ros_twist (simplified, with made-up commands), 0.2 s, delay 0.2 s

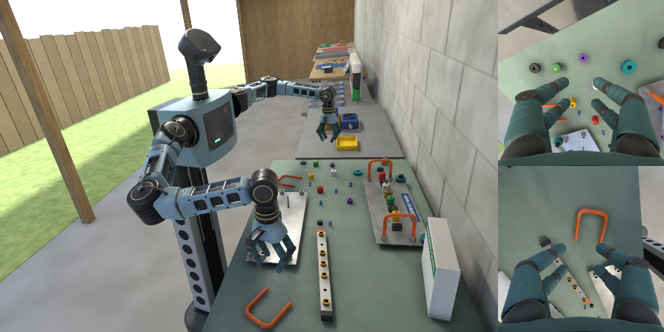R 473 -402 1033, 0 0 -100, -99 16 0, 41, tips 19 -28 131, 19 29 131, -19 28 131, -19 -28 131. L 410 514 1013, 0 0 -100, 98 -21 0, 33, tips 19 24 131, 19 -25 131, -19 -24 131, -19 24 131. Base. Camera 754 -967 1607, -44 79 -43, 89 43 -12

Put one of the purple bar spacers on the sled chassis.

right_twist: {linear: {x: 0.002, y: 0.000, z: -0.001}, angular: {x: 0.00, y: 0.00, z: 0.00}}
right_gripper: {position: 0.041}
right_thumb: {thumb_x: 0.000, thumb_y: 0.000, thumb_z: 0.000}
right_index: {index_x: 0.000, index_y: 0.000, index_z: 0.000}
right_middle: {middle_x: 0.000, middle_y: 0.000, middle_z: 0.000}
right_ring: {ring_x: 0.000, ring_y: 0.000, ring_z: 0.000}
left_twist: {linear: {x: 0.009, y: 0.013, z: -0.166}, angular: {x: 0.00, y: 0.00, z: 0.00}}
left_gripper: {position: 0.033}
left_thumb: {thumb_x: 0.000, thumb_y: 0.000, thumb_z: 0.000}
left_index: {index_x: 0.000, index_y: 0.000, index_z: 0.000}
left_middle: {middle_x: 0.000, middle_y: 0.000, middle_z: 0.000}
left_ring: {ring_x: 0.000, ring_y: 0.000, ring_z: 0.000}
cmd_vel: {linear: {x: 0.000, y: 0.000}, angular: {z: 0.00}}
